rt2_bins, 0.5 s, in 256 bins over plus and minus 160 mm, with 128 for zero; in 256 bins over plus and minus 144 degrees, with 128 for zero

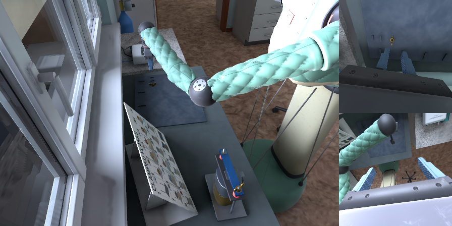R 633 -335 609, 0 0 -100, 0 -100 0, 110. L 735 -317 158, -1 1 -100, 19 98 0, 31. Camera 792 831 882, -9 -72 -69, -99 17 -4

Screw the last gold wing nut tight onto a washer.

0 128 128 128 128 128 128 0 130 118 64 128 128 143 183
